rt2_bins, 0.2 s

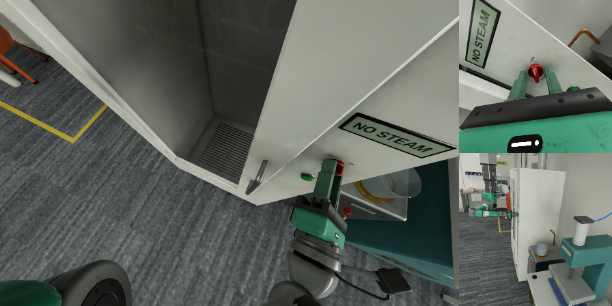R 424 52 1250, 71 70 0, 50 -51 -70, 36. Base. Camera 219 52 1531, 13 34 -93, 94 -35 0

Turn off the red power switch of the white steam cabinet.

0 128 128 128 128 128 126 255 128 128 128
